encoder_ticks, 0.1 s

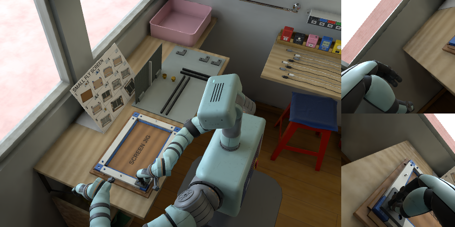R joints 43 10 -69 108 48 -127 125, 350 58 53, -1 0 -100, 100 3 -1, 0, tips 11 37 103, 19 38 104, 3 40 104. L joints 52 67 -60 112 53 -70 89, 519 253 127, 10 0 -99, -99 0 -10, 42, tips 12 -12 105, 18 -66 105, 3 -66 105. Torso joints 288. Base. Camera -82 687 1384, 28 -60 -75, -90 -43 0
2541,2164,1265,3276,2599,601,3474,0,11,37,103,19,38,104,3,40,104,2638,2814,1362,3325,2654,1249,3055,42,12,-12,105,18,-66,105,3,-66,105,288,0,0,2048

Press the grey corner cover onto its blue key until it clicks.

2540,2163,1268,3278,2600,596,3472,0,14,47,99,16,34,103,4,37,103,2639,2814,1363,3324,2656,1249,3054,42,12,-11,105,17,-67,105,3,-66,105,287,0,0,2048
